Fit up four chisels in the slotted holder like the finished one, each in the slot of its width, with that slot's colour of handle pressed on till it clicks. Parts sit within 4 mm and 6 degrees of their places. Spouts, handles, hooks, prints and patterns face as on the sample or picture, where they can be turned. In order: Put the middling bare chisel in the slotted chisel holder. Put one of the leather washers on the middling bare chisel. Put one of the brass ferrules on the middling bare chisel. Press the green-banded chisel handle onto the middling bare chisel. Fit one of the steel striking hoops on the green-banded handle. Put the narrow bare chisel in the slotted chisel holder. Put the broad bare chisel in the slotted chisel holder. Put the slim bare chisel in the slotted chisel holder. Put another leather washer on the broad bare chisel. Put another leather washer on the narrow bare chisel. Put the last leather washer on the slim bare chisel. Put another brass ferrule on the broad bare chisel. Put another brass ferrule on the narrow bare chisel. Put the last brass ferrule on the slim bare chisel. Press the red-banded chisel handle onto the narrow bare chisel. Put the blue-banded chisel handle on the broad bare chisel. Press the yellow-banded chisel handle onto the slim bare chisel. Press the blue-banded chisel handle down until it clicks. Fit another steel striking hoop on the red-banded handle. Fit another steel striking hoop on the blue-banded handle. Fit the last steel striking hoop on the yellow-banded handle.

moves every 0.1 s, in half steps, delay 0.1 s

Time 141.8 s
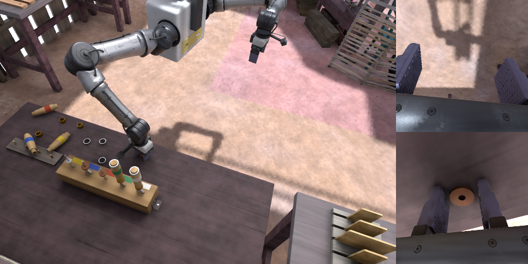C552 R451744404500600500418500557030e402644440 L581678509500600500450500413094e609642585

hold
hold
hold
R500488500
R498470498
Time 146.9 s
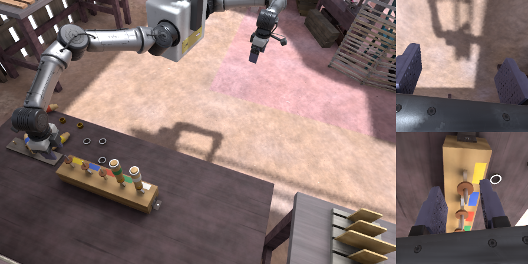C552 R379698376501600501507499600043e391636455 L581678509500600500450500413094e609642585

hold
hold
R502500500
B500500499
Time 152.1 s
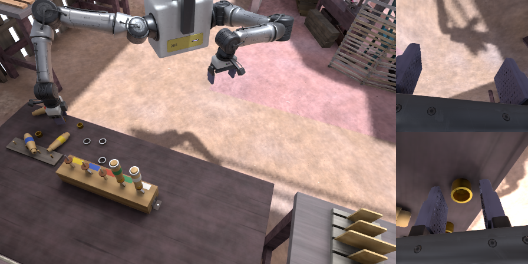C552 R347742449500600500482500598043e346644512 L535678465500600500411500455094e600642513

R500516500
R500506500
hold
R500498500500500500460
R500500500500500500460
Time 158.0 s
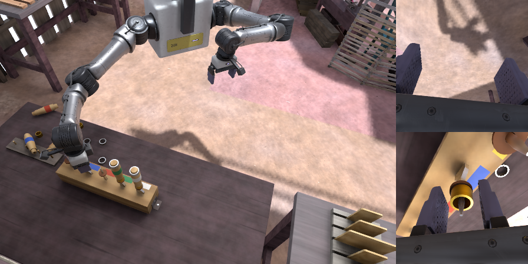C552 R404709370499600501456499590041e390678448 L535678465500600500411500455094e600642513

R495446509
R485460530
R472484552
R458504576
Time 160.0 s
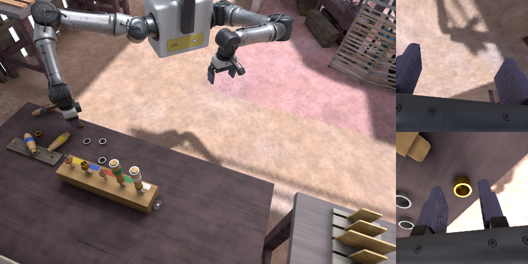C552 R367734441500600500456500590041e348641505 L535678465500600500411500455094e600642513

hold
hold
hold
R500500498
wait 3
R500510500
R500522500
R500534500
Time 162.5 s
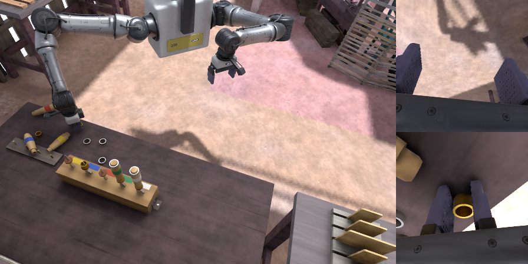C552 R368744440500600500457500590025e348646501 L535678465500600500411500455094e600642513

R501472494
R509456483
R521448469500502500500
R537438447500506500500
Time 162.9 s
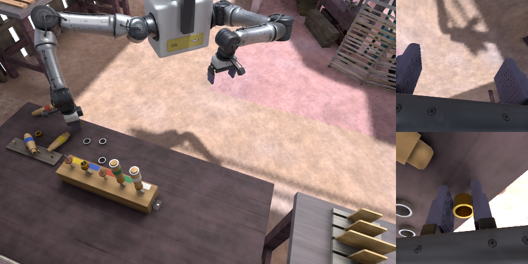C552 R369736437500600500458500591025e348644502 L535678465500600500411500455094e600642513

R548432428500508500500
R556428414500508500500
R561426408500508500500
R563428407500508498500
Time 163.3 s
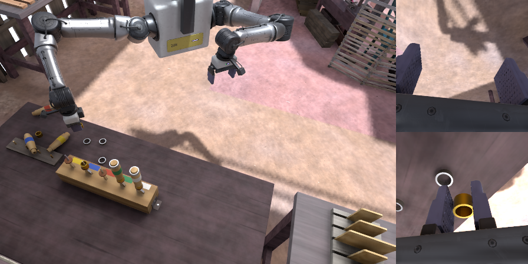C552 R380721421500600500463500593025e350652493 L535678465500600500411500455094e600642513

R563432407500510500500
R563440409500510500500
R563444407500508500500
R563450407500508500500e574572400
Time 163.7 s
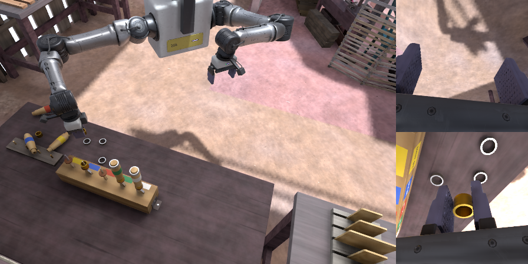C552 R393708402501600501469500595025e358668476 L535678465500600500411500455094e600642513

R563456407500508500500
R561462406500508502500
R561468406500508502500
R563474407500510500500
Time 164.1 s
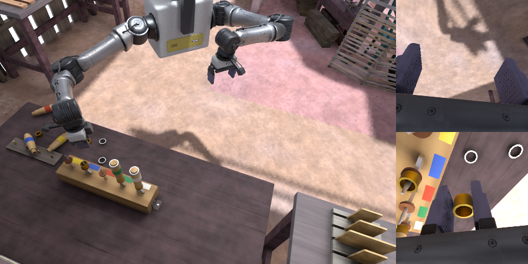C552 R405700383501600502475499597025e378676456 L535678465500600500411500455094e600642513

R561478408500510500500
R554482415500508502500
R546486428498506502500
R532502450498504502500
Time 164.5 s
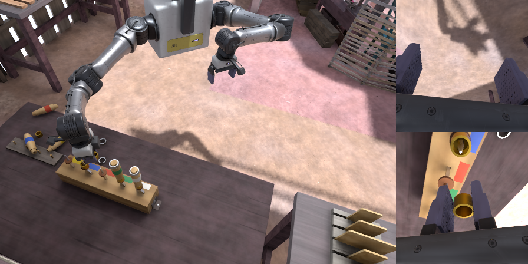C552 R417696366502600502481498598025e401672442 L535678465500600500411500455094e600642513

R517516470
R506526487
R501524494
R498516498
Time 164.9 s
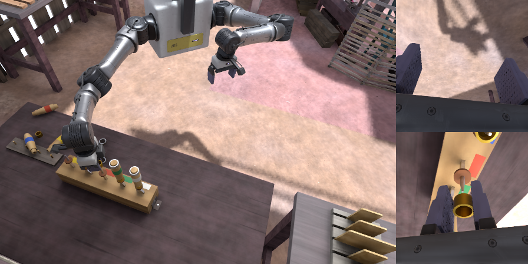C552 R420699362501600502481498598025e406672440 L535678465500600500411500455094e600642513

hold
hold
hold
R500508500
R500514500
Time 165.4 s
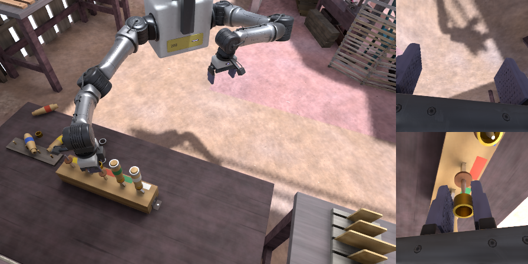C552 R419701362501600501481499598025e406672440 L535678465500600500411500455094e600642513

R500518500
R500518500
R500526500
R500534500
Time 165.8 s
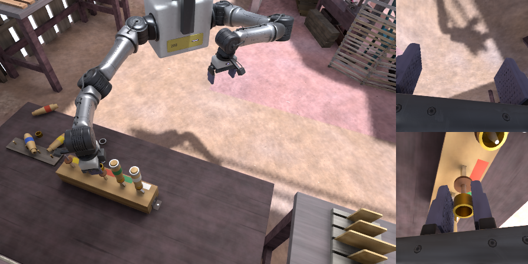C552 R419705362501600502481499598025e406675441 L535678465500600500411500455094e600642513

R500536500
R500532500500500500516
R500520500
hold
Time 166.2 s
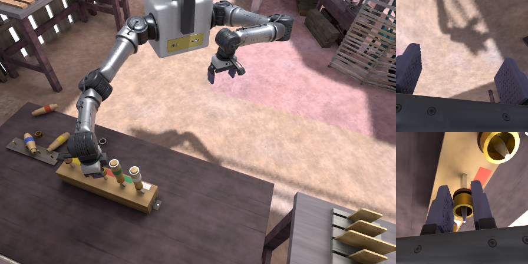C552 R420711362501600502481499598027e405678441 L535678465500600500411500455094e600642513

hold
hold
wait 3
R490490498
R476478496
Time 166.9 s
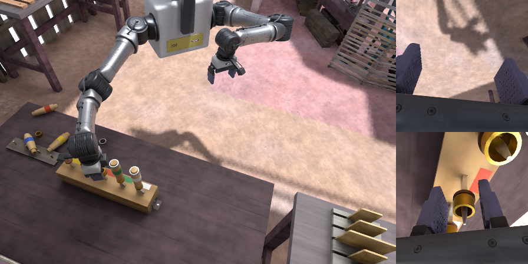C552 R419711362501600502481499598041e405677441 L535678465500600500411500455094e600642513

R455458493
R434442494
R410438506500496500500
R393446526500492502500
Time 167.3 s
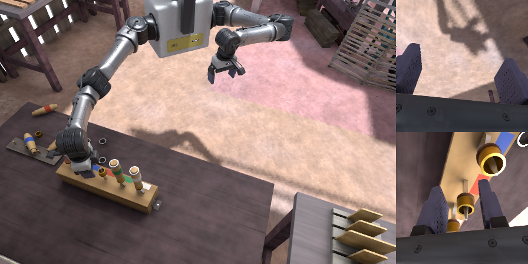C552 R409702361501600502481499598041e403670441 L535678465500600500411500455094e600642513

R385466549500488502500e404492544
R386488569500484500500
R390510582500482500500
R398520585500482500500
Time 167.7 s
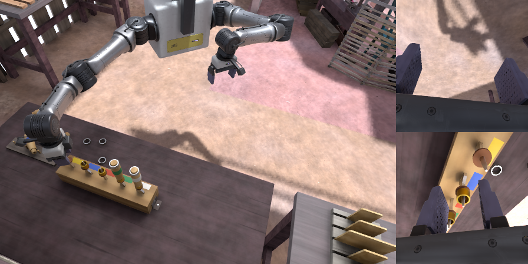C552 R386696372500600501472499596041e381671453 L535678465500600500411500455094e600642513

R404526586500482500500
R406532583500482498500
R408538583500482498500
R410542581500482500500
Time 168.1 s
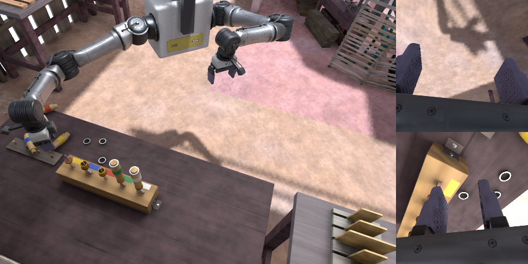C552 R366702389500600501460499592041e361669472 L535678465500600500411500455094e600642513

R412548581500482500500
R412554581500482500500
R417560580500482500500
R419564578498482500500
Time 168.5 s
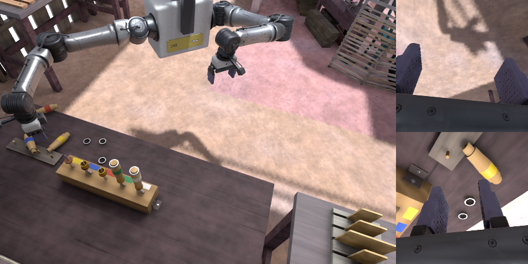C552 R348713406500600501448499585041e351657488 L535678465500600500411500455094e600642513

R421568577498482498500
R426568573500484500500
R438558561500486500500
R454548546500490500500
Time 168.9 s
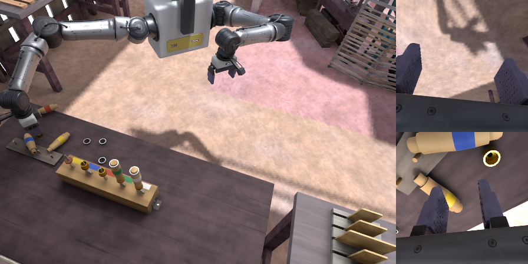C552 R333727421500600500438500579041e349651497 L535678465500600500411500455094e600642513

R472538526500494500500
R488530512
R497518504
hold
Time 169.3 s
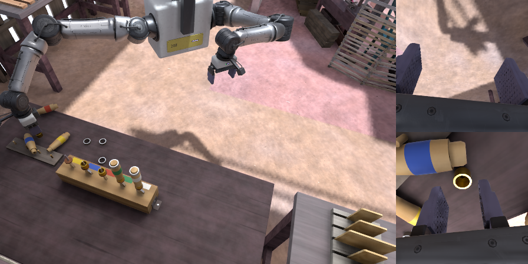C552 R327734426500600500435500576041e348652497 L535678465500600500411500455094e600642513

hold
hold
R500510498
R500522498
R500532500
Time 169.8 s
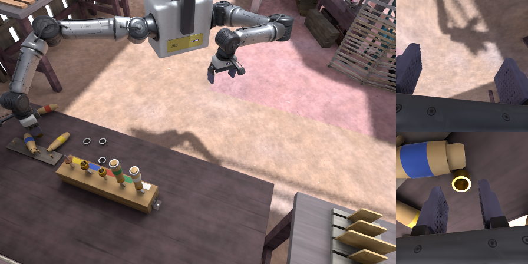C552 R327736426500600500435500576041e349653496 L535678465500600500411500455094e600642513

R500536500
R500534500
R500526500
R500516500
